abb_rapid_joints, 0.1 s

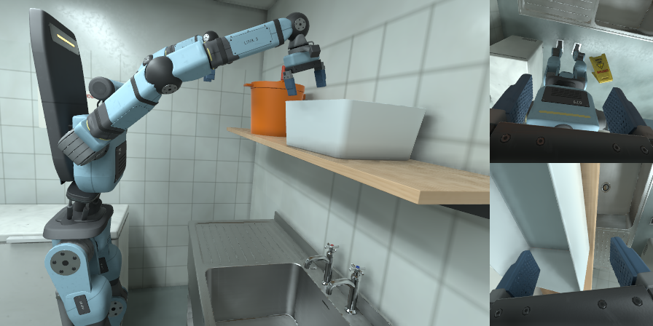R joints -46 147 53 34 122 -94 80, 737 -545 1717, 34 4 -94, -93 -10 -34, 94. L joints 155 6 -124 66 -25 103 -133, 509 40 1778, 0 0 -100, 0 -100 0, 94. Torso joints 555. Camera 337 -1366 1620, 26 95 -17, 97 -25 8
T_ROB_R: MoveAbsJ [-46.5,146.6,53.2,34.1,121.9,-94.1,79.8], vmax, fine, tool0;
T_ROB_R: g_MoveTo 94.0;
T_ROB_L: MoveAbsJ [154.7,6.4,-123.8,66.3,-24.9,102.7,-133.2], vmax, fine, tool0;
T_ROB_L: g_MoveTo 94.0;
Set_torso [554.9];

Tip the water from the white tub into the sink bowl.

T_ROB_R: MoveAbsJ [-47.1,146.9,52.9,33.8,122.0,-95.0,79.6], vmax, fine, tool0;
T_ROB_L: MoveAbsJ [154.7,6.4,-123.8,66.2,-24.9,102.7,-133.2], vmax, fine, tool0;
